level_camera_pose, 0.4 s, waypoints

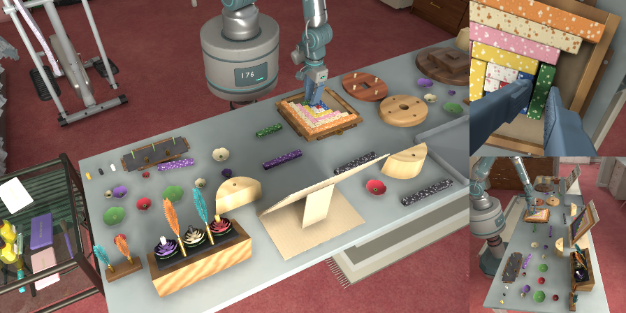R 245 830 1078, 1 100 0, -42 0 91, 22. Base. Camera 860, -3 73 69, 100 5 0
R561707519501600500458500591022 B500500500

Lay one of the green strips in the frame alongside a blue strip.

R562707518501600499458501591022
